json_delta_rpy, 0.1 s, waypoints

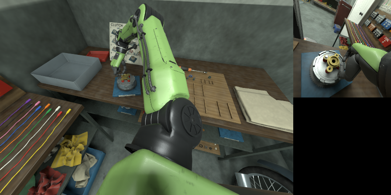R 450 -486 94, -9 2 -100, 24 97 -1, 8, tips 17 31 107, 18 63 108, 7 44 74, -10 40 66. Base. Head -66 52. Camera 80 -69 523, 25 -56 -79, -91 -41 0

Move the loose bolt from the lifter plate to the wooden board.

{"arm": {"position": {"x": -0.1, "y": 0.2, "z": -2.2}, "rotation": {"roll": -0.5, "pitch": 1.2, "yaw": 0.2}, "thumb": {"thumb_x": -0.3, "thumb_y": -0.4, "thumb_z": 0.2}, "index": {"index_x": 0.3, "index_y": -1.2, "index_z": -0.2}, "middle": {"middle_x": 0.0, "middle_y": 0.0, "middle_z": -0.4}, "ring": {"ring_x": 0.0, "ring_y": 0.0, "ring_z": -0.4}}, "head": {"pan": 0.4, "tilt": 0.0}}
